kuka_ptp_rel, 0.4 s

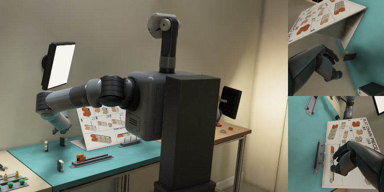R joints 24 47 -22 100 61 -61 -46, 635 -246 956, 34 -15 -93, 38 92 -1, 20, tips 17 28 124, 25 65 124, 6 65 124, -13 40 67. L joints 59 51 -84 73 17 -12 12, 761 196 928, 66 28 -69, -39 92 0, 34, tips 17 -22 124, 26 -72 125, 6 -72 125, -13 -40 67. Torso joints 729. Camera -1004 782 1504, 82 -53 -19, -53 -84 6

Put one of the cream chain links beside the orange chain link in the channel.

R: PTP_REL {A1 0.14, A2 -0.08, A3 -0.14, A4 0.03, A5 -0.20, A6 -0.08, A7 0.20}
L: PTP_REL {A1 17.44, A2 -1.65, A3 -22.68, A4 1.20, A5 23.61, A6 6.68, A7 -0.45}
L: GRIP(33.5)
